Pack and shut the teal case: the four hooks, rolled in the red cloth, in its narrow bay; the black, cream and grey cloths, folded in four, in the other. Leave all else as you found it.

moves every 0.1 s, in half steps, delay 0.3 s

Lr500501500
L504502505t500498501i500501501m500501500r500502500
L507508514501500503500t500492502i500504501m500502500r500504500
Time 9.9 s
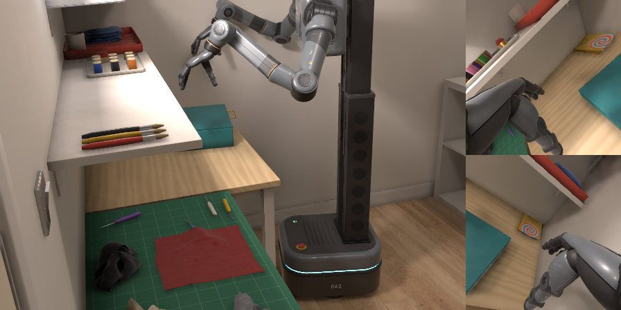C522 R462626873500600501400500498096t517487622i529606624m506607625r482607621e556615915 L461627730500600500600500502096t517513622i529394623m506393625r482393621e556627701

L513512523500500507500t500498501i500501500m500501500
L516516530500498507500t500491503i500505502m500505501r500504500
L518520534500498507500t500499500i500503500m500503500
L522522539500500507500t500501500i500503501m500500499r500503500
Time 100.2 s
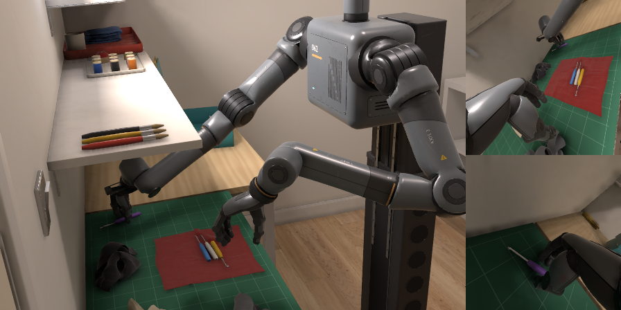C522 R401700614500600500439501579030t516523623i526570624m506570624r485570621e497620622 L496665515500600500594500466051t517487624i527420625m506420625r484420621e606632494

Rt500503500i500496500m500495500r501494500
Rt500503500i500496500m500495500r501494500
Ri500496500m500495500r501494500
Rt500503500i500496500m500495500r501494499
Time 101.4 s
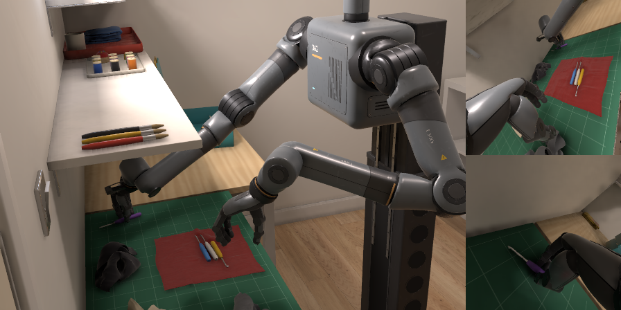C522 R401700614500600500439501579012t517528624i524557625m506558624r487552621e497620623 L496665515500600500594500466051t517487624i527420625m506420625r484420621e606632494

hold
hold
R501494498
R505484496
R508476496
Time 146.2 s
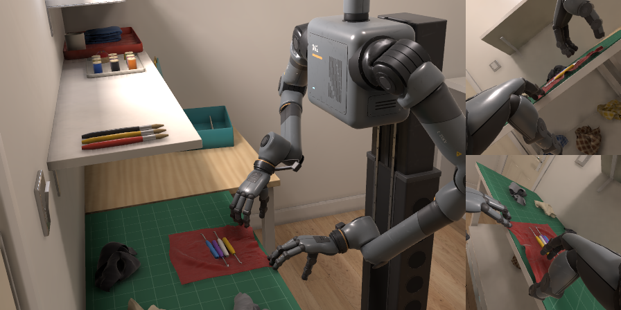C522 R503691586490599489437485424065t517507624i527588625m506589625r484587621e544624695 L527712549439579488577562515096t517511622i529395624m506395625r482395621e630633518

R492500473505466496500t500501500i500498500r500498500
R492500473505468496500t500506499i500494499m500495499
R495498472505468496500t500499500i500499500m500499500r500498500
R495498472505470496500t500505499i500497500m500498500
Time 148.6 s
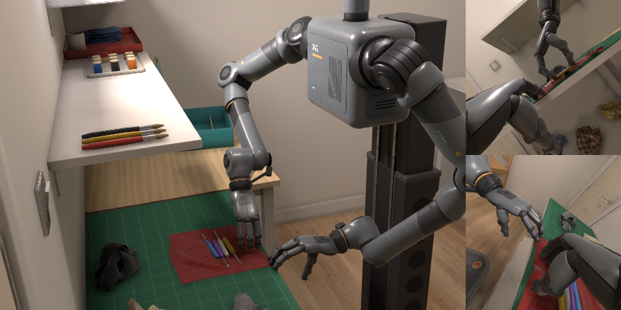C522 R503697567501600498511498401048t517515624i526579624m506579625r485579621e496610672 L527712549439579488577562515096t517511622i529396624m506395624r482395621e630633518

R502502501 Li500497498
hold
Li500496498m500502501
Rt500503500i500497500m500497500r500497500
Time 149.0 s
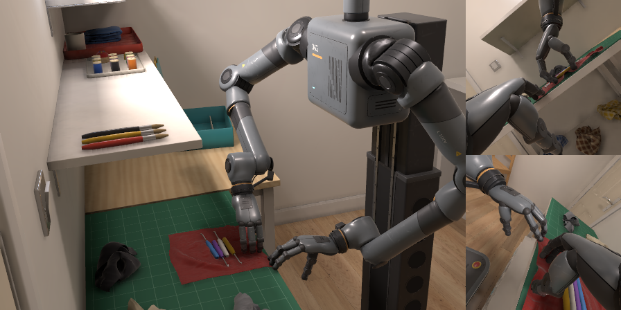C522 R504699566500600497512497401048t517515624i526579624m506579624r485579621e497612671 L527712549439579488577562515096t517511622i529396624m506395624r482395621e630633518

Rt500505500i500495500m500495500r500495500 Li500496498
Rr500495500 Li501495497
Rt500504500i500495500m500495500r500495500
Rt500504500i500495500m500495500r501494500
Rt500504500m500495500r501494500 Li500499499
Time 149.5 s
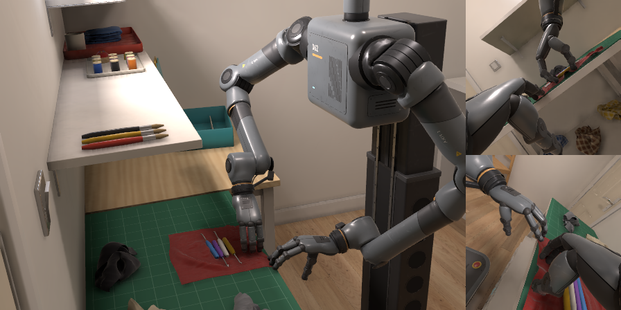C522 R504699566500600497512497401042t517517624i526576625m506576625r485576621e497612671 L527712549439579488577562515096t517511622i529396624m506395625r482395621e630633518

Rt500505500i500496500m500495500r501494500 Li500501500
Rt500505500i500495500m500495500r501494500
Rt500506500m500495500r501494500 Li500499500
Rt500506500i500495500m500495500r501494500 Lm500502500
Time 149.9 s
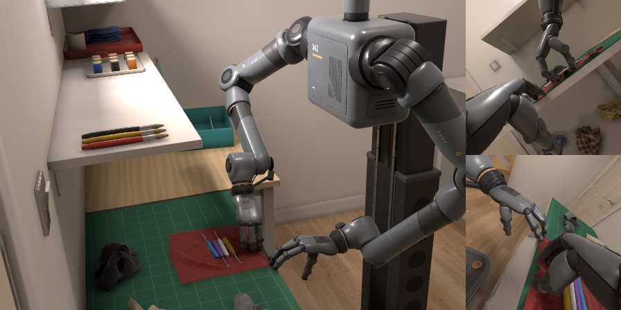C522 R504699566500600497512497401034t517520624i526571625m506570625r485569621e497612671 L527712549439579488577562515096t517511622i529396624m506395625r482395621e630633518

Rt500507499i500495500m500495500r501494500
Rt500508499i500495500m500495500r501494500
Ri500495500m500495500r501494499
Rt500505500i500495500m500495500r501494499
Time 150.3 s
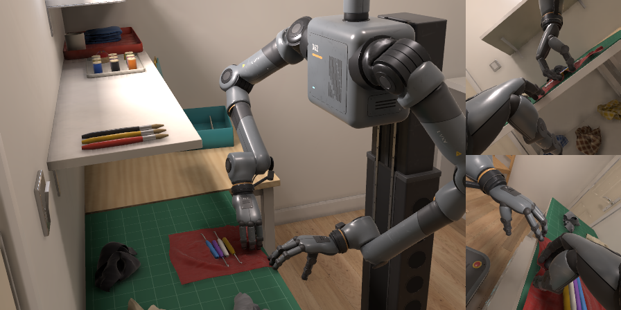C522 R504699566500600498512498401025t516523624i525565625m506564625r486562621e497612671 L527712549439578488577562515096t517511622i529396624m506395625r482395621e630633518

Rt500504500i499494500m500495500r501494500
Rt500504500i499494500m500495500
Rt500505500i499493499m500495500r500495500
Rt500505500i499492499m500495500r500496500
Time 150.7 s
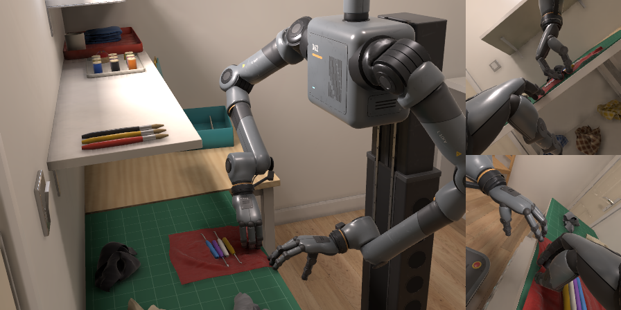C522 R504699566500600497512497401013t516530624i525561625m506558625r487554621e497612671 L527712549439579488577562515096t517511622i529395624m506395624r482395621e630633518

Rt500505500i499492499m500494500
Rt500505500i499493499m500494500
Rt500506500i499494498
Rt501506500m500499499
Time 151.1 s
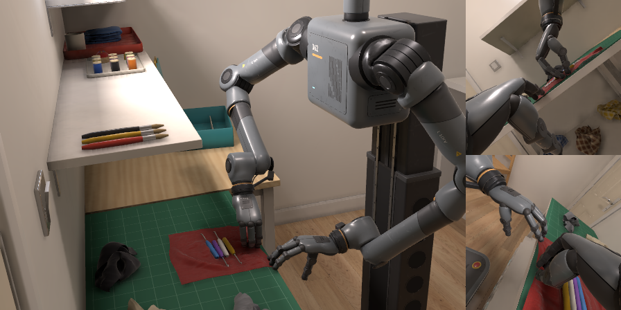C522 R504699566500600497512497401002t516535624i524554625m506552625r487549621e497612671 L527712549439579488577562515096t517511622i529395624m506395624r482395621e630633518

Rt501505499i500498499m500497498 Lm500503501
Rt501511496i500494498m500494497
Rt502517493i499489496m500492496
Rt503522491i499486495m500490496
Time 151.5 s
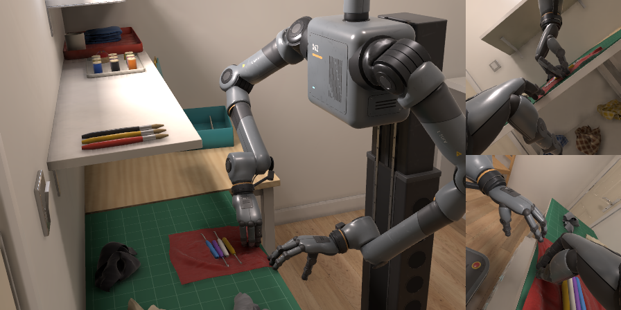C522 R504699566500600497512497401000t516537625i524551625m506551626r487548621e497612671 L527712549439579488577562515096t517511622i529395624m506395624r482395621e630633518

hold
hold
hold
R499500502501500498500t503523491 L498500499
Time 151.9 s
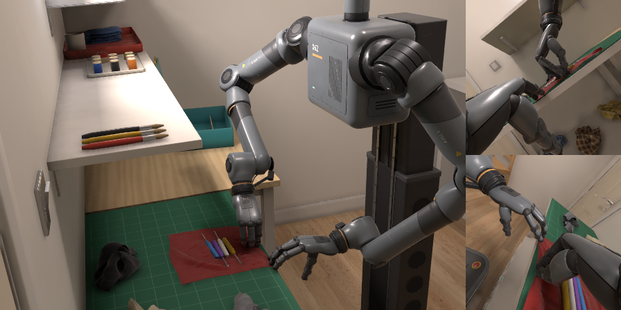C522 R504699566500600497512497401000t516538624i524549624m506550626r487548621e497612671 L527712549439579488577562515096t517511622i529395624m506395625r482395621e630633518

R499496502 L498496499
R501492503 L499494497
R502488501 L501492498
R503486499 L501490498m500501500
R503486499 L499488497m500498499
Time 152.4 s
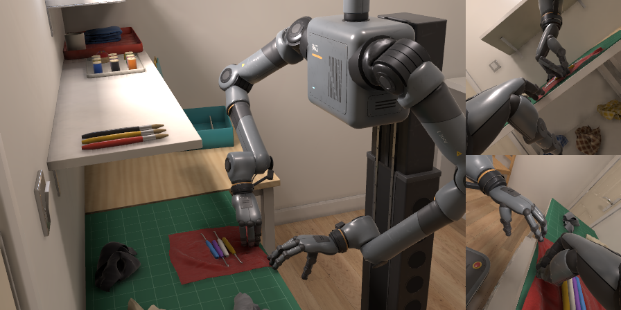C522 R504699566501600497512497401000t516538624i524549624m506550626r487548621e497611671 L527711549440579488577562515096t517511622i529396624m506396625r482395621e630632518

R501488498 L499490497
R501492498
R500496500 L500498500
L500498500
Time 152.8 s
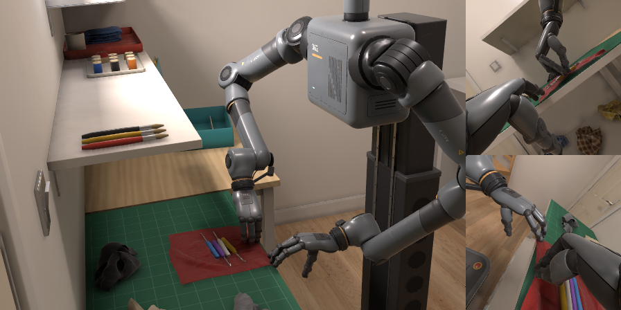C522 R505696566501600497512497401000t516538624i524549624m506550626r487548621e497610672 L527709548440579488577561515096t517511622i529396624m506396625r482395621e631631517

hold
hold
R503500502 Lt500499500i500501500m500501500r500501500
R506500502 L497500501499500502500t500497501i500503501m500503500r500503500
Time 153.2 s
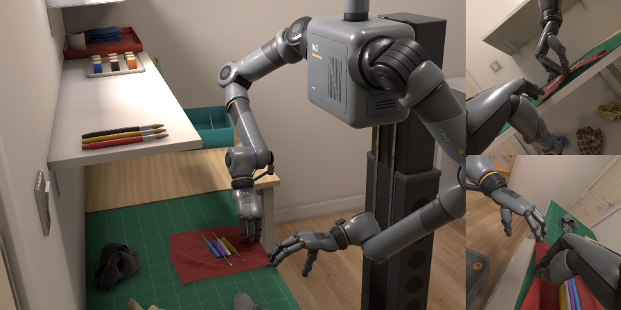C522 R505695566501600497512497401000t516538624i524549624m506550626r487548621e496610672 L527709548440579488577561515096t517511622i529396624m506395624r482395621e631631517

R508502503 L497498501498500503500
R509502504 L497498501499500504500t500497501m500503500
R513502506 L498498499499500504500i500501499r500502500
R516502506 L498498499499500504500t500497500m500503500
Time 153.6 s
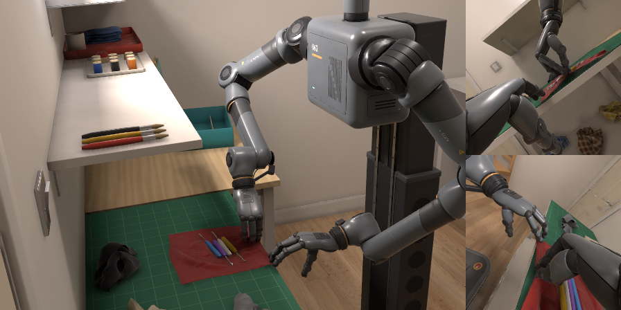C522 R505695567501600497512497401000t516538624i524549624m506550626r487548621e497610673 L526709548439578488577562515095t517510623i528399625m506397624r482397621e631631517

R516504506 L497498501499500504500t500496501i500499500m500501501r500503500
R514504504 L497498501499500504500t500492502i500499500m500502501r500503500
R516504506 L497498501499500504500t500498500i500499498m500503500r500503500
R516502506 L498498499499500504500t500498500m500504500r500503500
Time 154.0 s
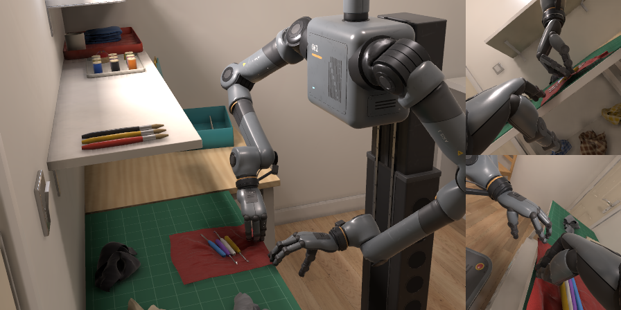C522 R508696568501600497512497401000t516538624i524549624m506550626r487548621e498611674 L526708548436576487575565515088t517506624i528403626m506400624r483400621e630632517

R514502507 L497498498498500506500t500501499i500501499
R514504507 L496498499498500506500t500499500i500503500m500503500r500503500
R514502504 Lt500497501i500503501m500501500
R512502503 L498498499501498503500t500500499i500501500m500501500
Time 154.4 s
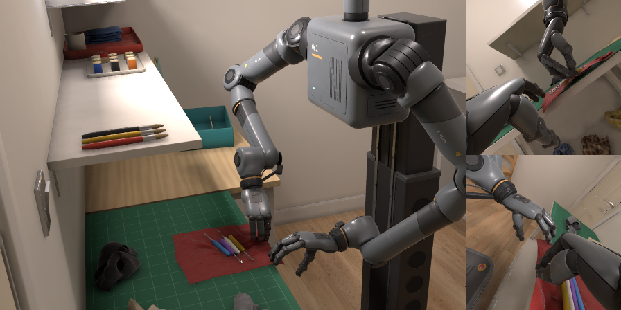C522 R511696569501600497512497401000t516538624i524549624m506550626r487548621e500613675 L525708548434574487572568514083t517502624i528403625m506403625r483403621e629632517

R509502504 Lt500501500r500502500
R506502502 L500500500499500502500t500494500i500503500m500502499
Lt500500499i500501500m500502500
R502500501 Lt500499500m500501500
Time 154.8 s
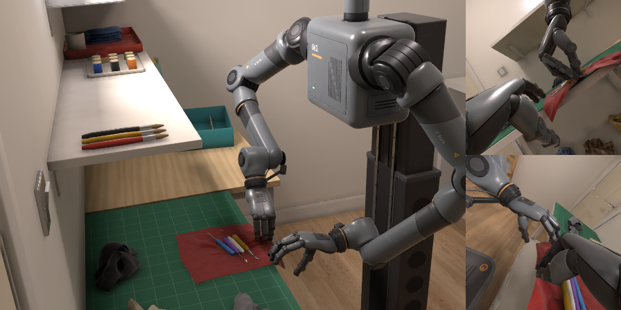C522 R514697570501600497512497401000t516538624i524549624m506550626r487548621e502614677 L524707548431571486570570514079t517501624i528405625m506405625r483406621e628633517

Lt500492500i500506500m500504500
Lt500499500i500499500m500501500
R500500500 Lt500493500i500502500m500502500
Lt500506499i500497499m500498500r500499500
L499502502501502503500i500498499m500497500r500498500
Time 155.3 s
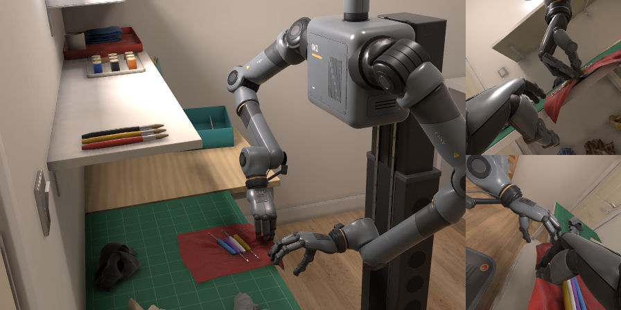C522 R514697570501600497512497401000t516538624i524549624m506550626r487548621e503614677 L524707548431571486570570514074t517498624i528408625m506407625r483407621e628633517

L498504503500504507500t500505500i500499500m500498500r500500499
L497504505499506509500t500505500i500496500m500496500r500497500
L496506507499508509500t500501500i500499500m500499500r500499500
L494508506498508511500t500505500i500496500m500495500r500496500
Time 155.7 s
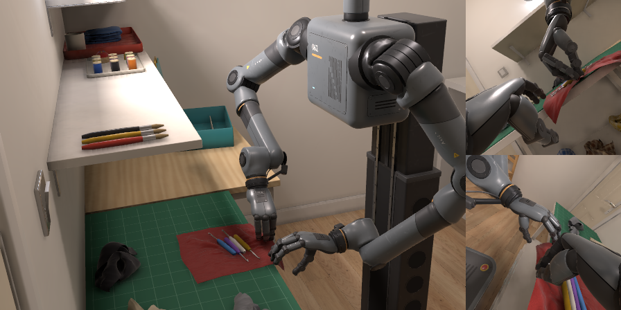C522 R514697570501600497512497401000t516538624i524549624m506550626r487548621e503614677 L524707548430571487569571514074t517498624i528407625m506407625r483406621e628633516

L493508507498510513500t500502500i500498500m500498500r500499500
L492508509499510512500t500505500i500495500m500495500r500495500
L491506506499508512500t500502500i500498500m500498500r500498500
L491504503498506511500t500504499i500496500m500496500r500495500
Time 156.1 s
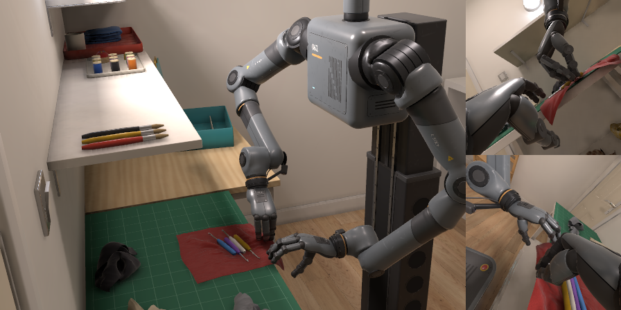C522 R514697570501600497512497401000t516538624i524549624m506550626r487548621e503614677 L523708549425565489564576509081t517502624i528405625m506404625r483404621e623635514

L491504503499506509500t500502500i500499500m500498500r500498500
L487504501500504507500t500503500i500498500m500497500r500497500
L486500500498502506500t500501500m500499500r500499500
L484498499499500504500t500501500i500498500m500498500r500498500
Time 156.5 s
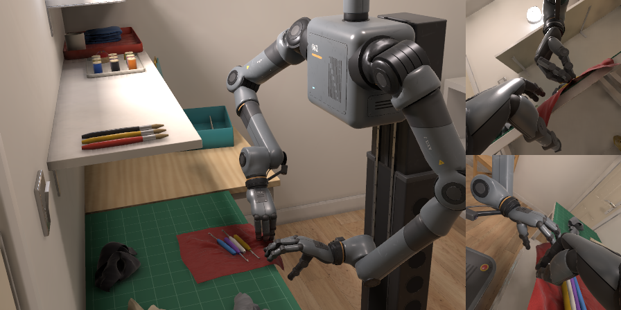C522 R514697570501600497512497401000t516538624i524549624m506550626r487548621e503614677 L521709550418557494557582504090t517506624i528400625m506400625r483400621e618638513

L481498499501500506500t500501500m500498500r500498500e479508496
L481498497499500504500t500502500i500499500e477508494
L482498498499500504500m500498500r500498500
L484498499t500501500r500499500
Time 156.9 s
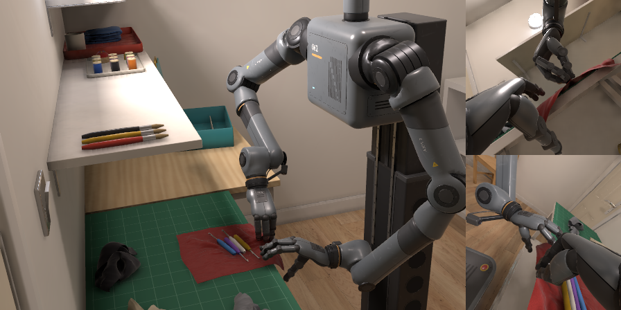C522 R514697570501600497512497401000t516538624i524549624m506550626r487548621e503614677 L518709551416553495553585503096t517509623i529397625m506398625r482397621e614640513

L488498499i500499500
L493498500499500502500
hold
hold
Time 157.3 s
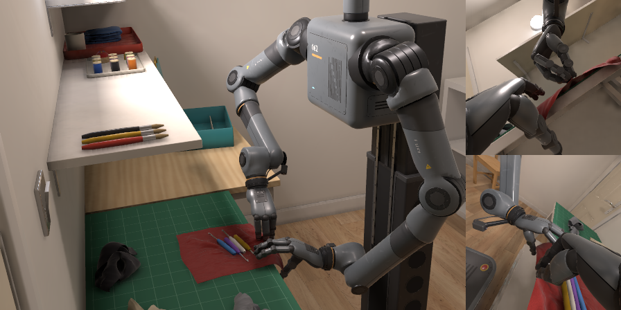C522 R514697570501600497512497401000t516538624i524549624m506550626r487548621e503614677 L513709550414551495550586503096t517511622i529396624m506395625r482395621e610641513

Lt500498501i500501500m500501500r500501500
L501498498t500496501r500505500
Lt500490502i500503501m500502500
L503498499t500496500i500501499m500504500
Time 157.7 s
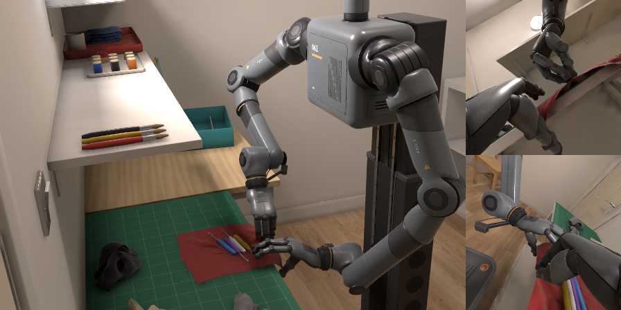C522 R514697570501600497512497401000t516538624i524549624m506550626r487548621e503614677 L512709550413550495550587503096t517511622i529397625m506395625r482395621e609641513

L503496499t500498500i500501499m500505500r500504500
L503496499t500499499m500505500r500505500
L502496501t500498500i500502500m500505500
L502496501t500496500i500504500m500505500r500505500
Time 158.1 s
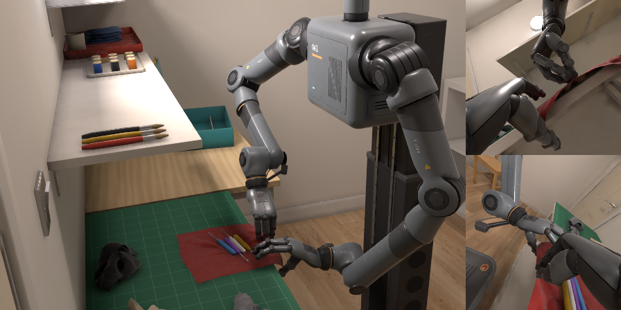C522 R514697570501600497512497401000t516538624i524549624m506550626r487548621e503614677 L513708550413550495550587503087t517503624i528402626m506397625r483400621e609641513

L503496499m500505500
L503496499t500495500i500503500m500505500r500505500
L503496499i500503500m500505500
L504494501t500498500i500501500m500501500r500504500
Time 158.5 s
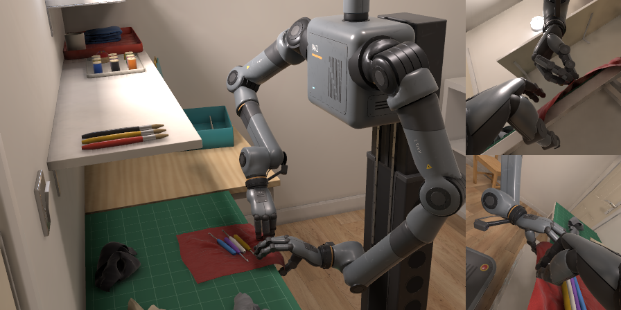C522 R514697570501600497512497401000t516538624i524549624m506550626r487548621e503614677 L513708550413550495550587503081t517501624i528405625m506404625r483405621e610641512

Lt500492500i500504500m500502500r500504500
L503496499t500496500m500505500r500504500
L503496499t500496500i500503500r500504500
L504496501t500496500i500503500m500505500r500505500
